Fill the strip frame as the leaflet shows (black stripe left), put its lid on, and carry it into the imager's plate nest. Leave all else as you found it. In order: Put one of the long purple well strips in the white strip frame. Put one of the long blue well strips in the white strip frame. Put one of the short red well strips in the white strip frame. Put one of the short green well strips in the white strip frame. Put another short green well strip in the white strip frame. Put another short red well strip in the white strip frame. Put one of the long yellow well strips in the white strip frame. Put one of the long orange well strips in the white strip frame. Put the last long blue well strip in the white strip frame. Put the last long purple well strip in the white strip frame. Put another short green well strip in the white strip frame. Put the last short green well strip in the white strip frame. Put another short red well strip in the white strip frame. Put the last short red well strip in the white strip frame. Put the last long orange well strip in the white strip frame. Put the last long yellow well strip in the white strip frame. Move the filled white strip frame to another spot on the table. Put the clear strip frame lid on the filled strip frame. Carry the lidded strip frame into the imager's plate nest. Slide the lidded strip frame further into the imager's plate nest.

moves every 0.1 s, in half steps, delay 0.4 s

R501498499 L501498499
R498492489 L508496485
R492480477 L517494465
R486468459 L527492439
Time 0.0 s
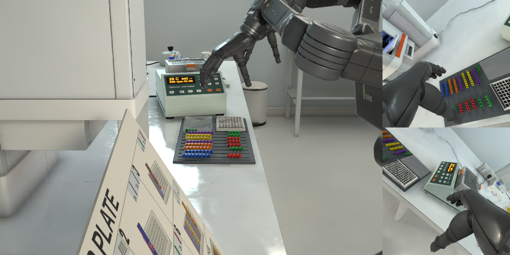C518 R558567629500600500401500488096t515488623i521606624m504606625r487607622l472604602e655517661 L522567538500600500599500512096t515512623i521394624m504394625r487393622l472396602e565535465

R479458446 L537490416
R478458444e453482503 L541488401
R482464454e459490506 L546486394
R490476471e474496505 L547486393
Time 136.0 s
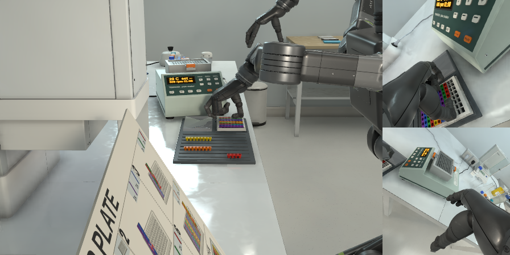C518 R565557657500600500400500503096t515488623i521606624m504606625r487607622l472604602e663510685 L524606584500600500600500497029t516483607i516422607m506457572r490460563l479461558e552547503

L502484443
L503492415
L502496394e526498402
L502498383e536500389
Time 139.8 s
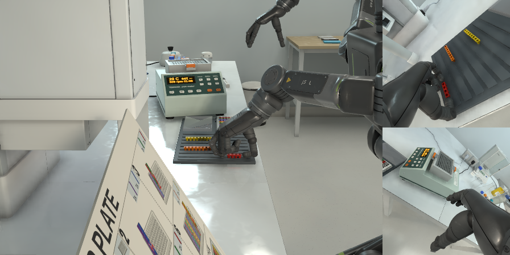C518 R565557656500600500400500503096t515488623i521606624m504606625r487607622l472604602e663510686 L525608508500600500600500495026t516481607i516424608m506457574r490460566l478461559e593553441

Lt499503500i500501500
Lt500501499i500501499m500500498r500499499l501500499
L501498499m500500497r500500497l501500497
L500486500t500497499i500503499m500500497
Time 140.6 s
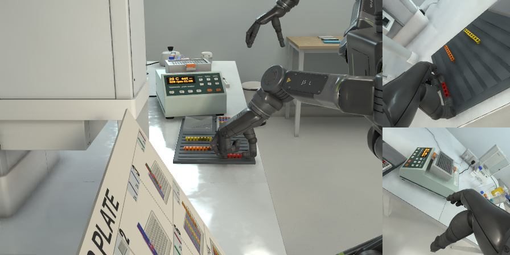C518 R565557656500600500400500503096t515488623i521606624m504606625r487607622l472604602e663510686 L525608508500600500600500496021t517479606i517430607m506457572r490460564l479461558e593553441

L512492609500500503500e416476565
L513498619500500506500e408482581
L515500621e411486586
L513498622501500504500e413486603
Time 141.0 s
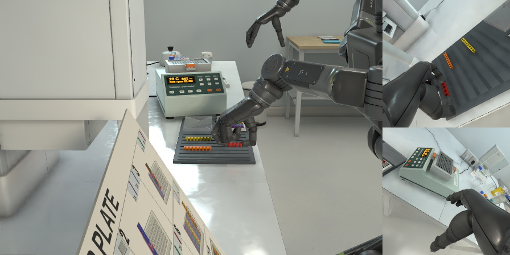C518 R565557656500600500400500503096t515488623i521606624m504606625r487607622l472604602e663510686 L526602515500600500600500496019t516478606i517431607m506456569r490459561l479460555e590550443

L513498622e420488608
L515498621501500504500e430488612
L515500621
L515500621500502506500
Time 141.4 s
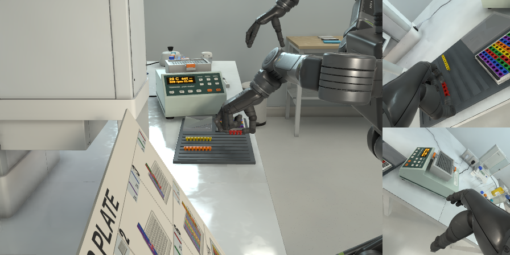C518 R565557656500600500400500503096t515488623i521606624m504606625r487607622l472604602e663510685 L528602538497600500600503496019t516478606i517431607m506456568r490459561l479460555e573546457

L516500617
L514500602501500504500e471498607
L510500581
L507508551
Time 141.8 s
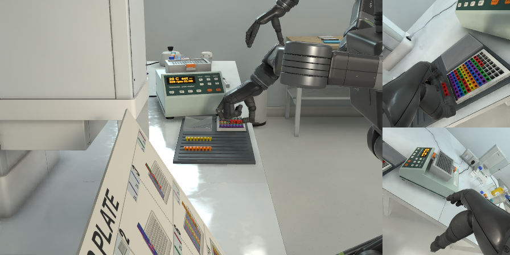C518 R565557656500600500400500503096t515488623i521606624m504606625r487607622l472604602e663510685 L531602562495600500600505496019t516478606i517431607m506456568r490459561l479460555e559544479

L505510526
L503510509
hold
hold
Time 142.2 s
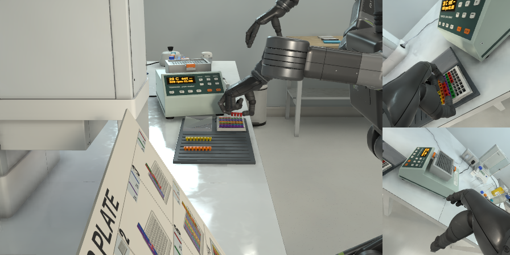C518 R565557657500600500400500503096t515488623i521606624m504606625r487607622l472604602e663510685 L533602581493600500600507496019t516478606i517431607m506456568r490459561l479460555e553544500

hold
hold
hold
L502498496
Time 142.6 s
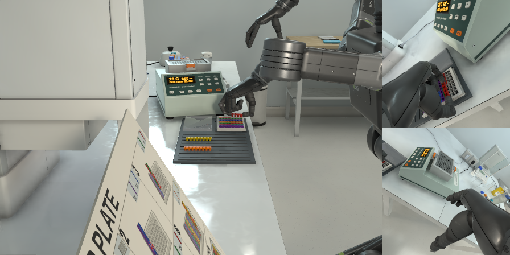C518 R565557656500600500400500503096t515488623i521606624m504606625r487607622l472604602e662510685 L533604583493600500600507496019t516478606i517431607m506456568r490459561l479460555e552546504

L500496494
hold
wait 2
L501502499
L501504499500498500500
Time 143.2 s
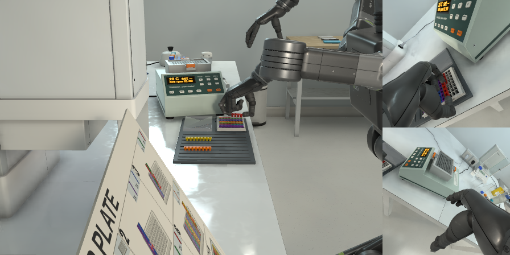C518 R565557656500600500400500503096t515488623i521606624m504606625r487607622l472604602e663510685 L533604583493600500600507496019t516478606i517431607m506456568r490459561l479460555e552546503

L501508499
L501508499500498500500
hold
hold
hold
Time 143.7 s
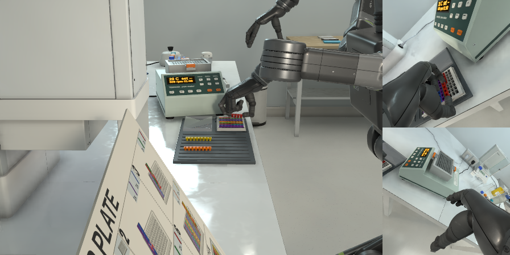C518 R565557656500600500400500503096t515488623i521606624m504606625r487607622l472604602e663510685 L533604583493600500600507496019t516478606i517431607m506456568r490459561l479460555e552546503

Li500501500
Lt500500499i500501500
Lt500501500i500499500
Lt500502500i500498500
Lt500503501i500497500
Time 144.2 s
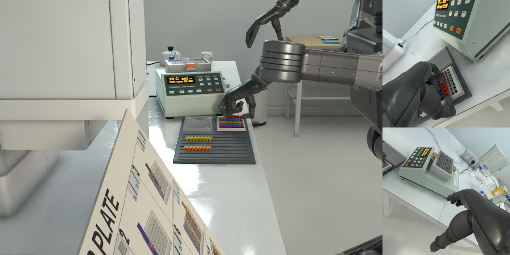C518 R565557656500600500400500503096t515488623i521606624m504606625r487607622l472604602e663510685 L533605583493600500600507497019t516477606i517431607m506456568r490459561l479460555e552547504

Lt499503500i499497500
Li499496500
hold
Lt500501500i499497500
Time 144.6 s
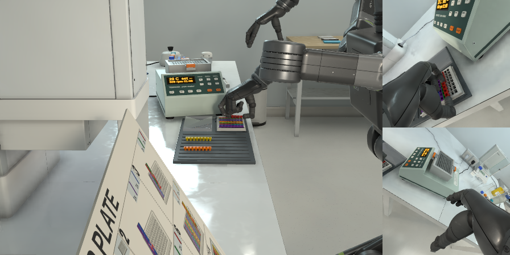C518 R565557656500600500400500503096t515488623i521606624m504606625r487607622l472604602e663510685 L533605583493600500600507497022t516479606i517429607m506456568r490459561l479460555e552547504

Li500498500
L500494500i500499500
L500488500
L500474500500500497500m500500501r500500501l500500501
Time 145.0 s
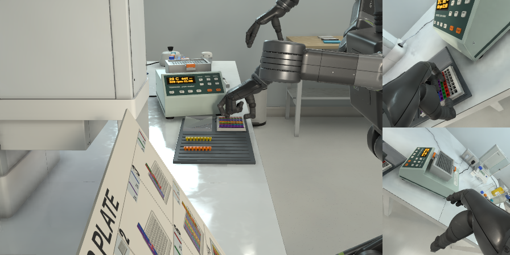C518 R565557656500600500400500503096t515488623i521606624m504606625r487607622l472604602e663510685 L533605583493600500600507497026t516482606i516425607m506456568r490459561l479460555e552547504

L500458500500502489500m500500503r500500502l500500502
L499456499500502486500m500501504r500501503
L499474499m500500504r500501503l500500502
Lm500500503r500500502
L501498499r500500502
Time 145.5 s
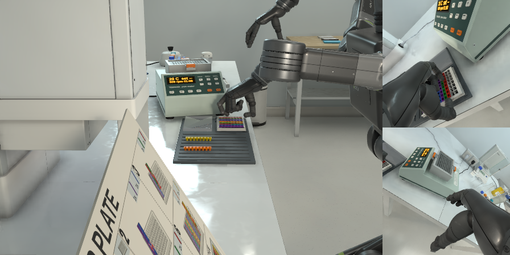C518 R565557656500600500400500503096t515488623i521606624m504606625r487607622l472604602e663510685 L533604583493600500600507497028t516482606i516424607m506456569r490459561l479460555e552546504

Ll500501501
hold
Lt501502504i499497506
Lt502508512i498488514l501500501
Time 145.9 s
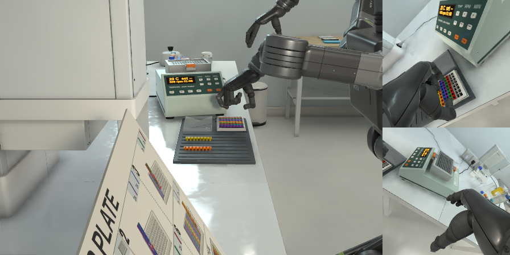C518 R565557656500600500400500503096t515488623i521606624m504606625r487607622l472604602e663510685 L533598583500600500600500496027t516482606i516424607m506456574r490460565l478460558e552544503

Lt501518517i498478516
Lt495526512i500476509
Lt498522505i501485503
Lt500511500i501493500
Lt501504499
hold
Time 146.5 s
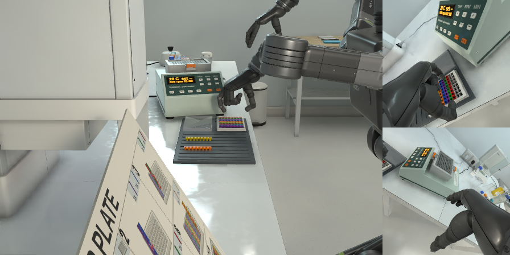C518 R565557656500600500400500503096t515488623i521606624m504606625r487607622l472604602e663510685 L533598583500600500600500496042t518490618i514410621m506456574r490460566l479461559e552544503

L499498496t499494501i500502501
L492498480t500490501i500506501e503492483
L483498461i500505501
L471498437i500506500
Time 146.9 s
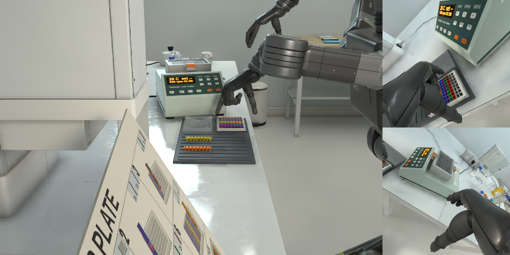C518 R565557656500600500400500503096t515488623i521606624m504606625r487607622l472604602e663510685 L533598583500600500600500496070t516511623i515395624m506456574r490460566l479461560e552544503

L463498420t500497501i500503501
L456498409t500491501i500509501m500500499r500500499l500500499
L455498405t500499500i500502500m500500501r499500500l500501500e528504413
L453498404r500500501e532506418
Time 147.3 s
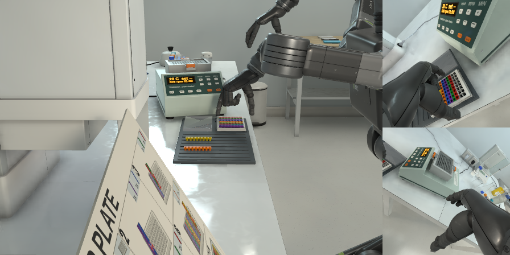C518 R565557657500600500400500503096t515488623i521606624m504606625r487607622l472604602e662510685 L532598580500600500600500496059t515503624i515401625m506456574r490460566l479461560e553543500

L454498401m500500501r500500501l500500501e536506419
L454500401e539512422
L452500402e540508429
L452498402500500500500
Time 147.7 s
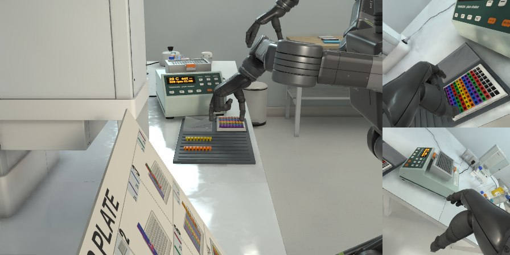C518 R565557656500600500400500503096t515488623i521606624m504606625r487607622l472604602e663510685 L523598564500600500600500496049t515496625i515409626m506456574r490460566l479461559e557544484

L453498404
L456500409
L462502418
L468506434
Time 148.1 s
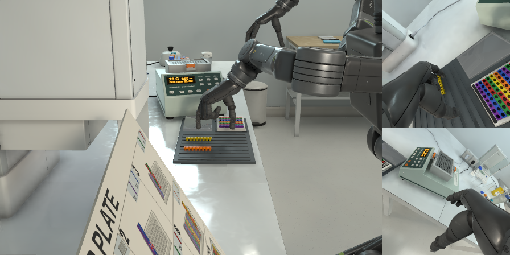C518 R565557656500600500400500503096t515488623i521606624m504606625r487607622l472604602e663510685 L514598545500600500600500496054t516500624i515406625m506456575r490460567l479461560e564546468

L477506453
L488504473
L496500490
Le500490503
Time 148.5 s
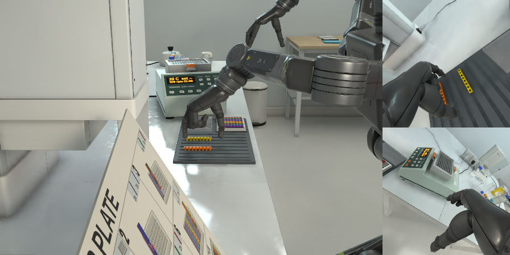C518 R565557656500600500400500503096t515488623i521606624m504606625r487607622l472604602e663511685 L506599528500600500600500496054t515500624i515406625m506456575r490460567l479461560e571548458

hold
hold
hold
hold
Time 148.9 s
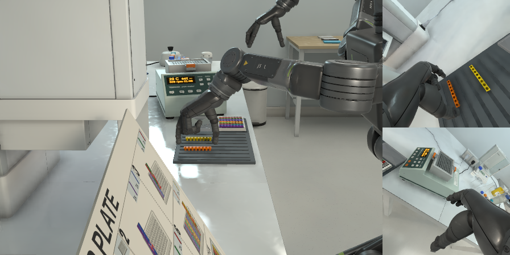C518 R565557656500600500400500503096t515488623i521606624m504606625r487607622l472604602e663511685 L502600522500600500600500496054t515500624i515406625m506456575r490460567l479461560e574550456

hold
hold
hold
L503506500
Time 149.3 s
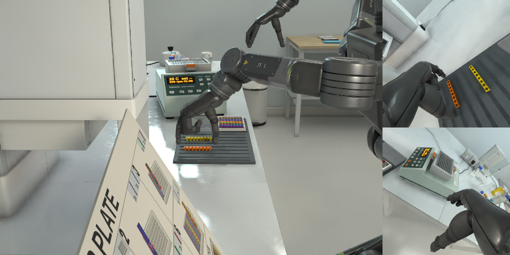C518 R565557656500600500400500503096t515488623i521606624m504606625r487607622l472604602e663510686 L502600522500600500600500496054t515500624i515406625m506456575r490460567l479461560e574549456

L504512499
L504520499
L504520499
L501514499
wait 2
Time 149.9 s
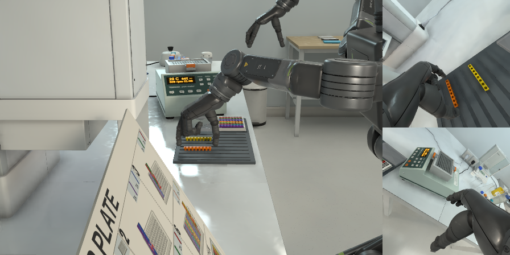C518 R565557656500600500400500503096t515488623i521606624m504606625r487607622l472604602e663510686 L503601522500600500600500496054t515500624i515406625m506456575r490460567l479461560e574549456

Lt499500500
hold
Lt499494500i500505500
Li500510500
Li500505500
Lt500494500i500505500
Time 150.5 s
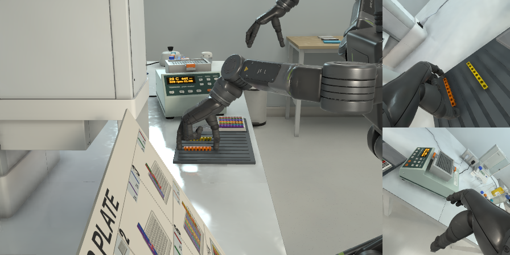C518 R565557656500600500400500503096t515488623i521606624m504606625r487607622l472604602e663510686 L503604522500600500600500496055t515500624i515406625m506456575r490460567l479461560e574551456

Lt500498500i500502500
Lt500495500i500505500m500500498r500500498l500500498
L500492500m500500497r500500497
L500478500t500494500i500505500m500500497l501500497
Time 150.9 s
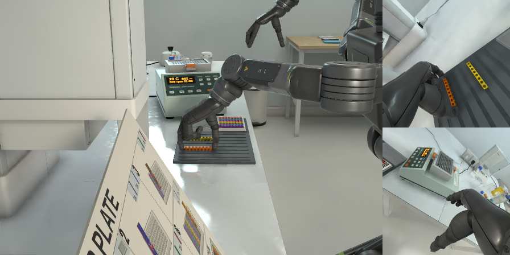C518 R565557656500600500400500503096t515488623i521606624m504606625r487607622l472604602e663510686 L503604522500600500600500496048t515496624i515412625m506456575r490460567l479461560e574551456

L505466511m500500497r500500497
L515462533m500500497l501499498
L528470562
L536484585m500500498r500499498l500499498
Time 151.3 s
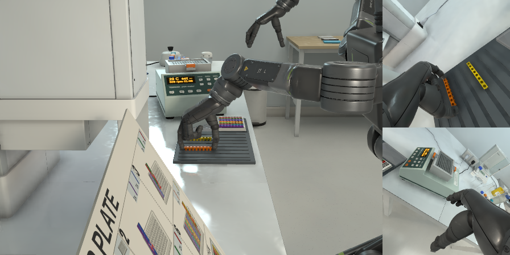C518 R565557656500600500400500503096t515488623i521606624m504606625r487607622l472604602e663510686 L503603522500600500600500496046t515496624i515412625m506456572r490460564l478461558e574550456

L541494599e457484557
L543500605e456482564
L545500606
L545498603
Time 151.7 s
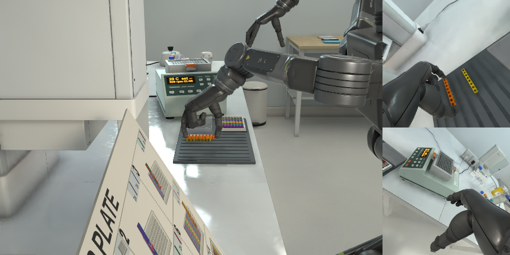C518 R565557656500600500400500503096t515488623i521606624m504606625r487607622l472604602e663510685 L506597530500600500600500496046t514495624i515412625m506456569r490460562l479460556e572548458

L545498603
L545498603e463486589
L543500605
L544498602
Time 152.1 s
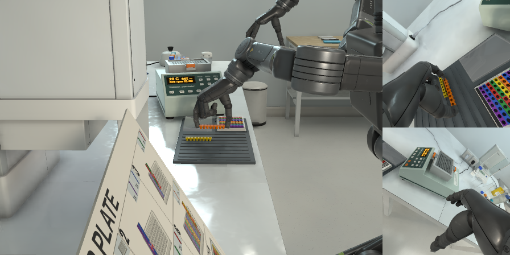C518 R565557656500600500400500503096t515488623i521606624m504606625r487607622l472604602e663510685 L514597550500600500600500496046t514495624i515412625m506456568r490459561l479460555e563545470

L541500596
L534500580
L527506557
L516512532e496498537
